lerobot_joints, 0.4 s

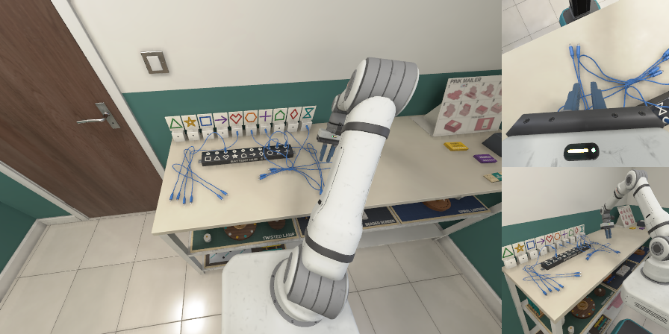R joints 26 39 91 -1 75 -9, 506 -224 109, -37 16 -91, 30 95 5, 19. Torso joints 519. Base. Camera 1 143 687, 64 -6 -76, -9 -100 0
{"j1.pos": 26.2, "j2.pos": 38.5, "j3.pos": 90.8, "j4.pos": -1.0, "j5.pos": 74.6, "j6.pos": -8.6, "grip.pos": 17, "t1.pos": 519.2, "forward.pos": 0.0, "left.pos": 0.0, "turn_left.pos": 0.0}

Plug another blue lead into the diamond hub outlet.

{"j1.pos": 28.6, "j2.pos": 44.7, "j3.pos": 95.2, "j4.pos": -2.3, "j5.pos": 79.3, "j6.pos": -2.2, "grip.pos": 17, "t1.pos": 519.2, "forward.pos": 0.0, "left.pos": 0.0, "turn_left.pos": 0.0}
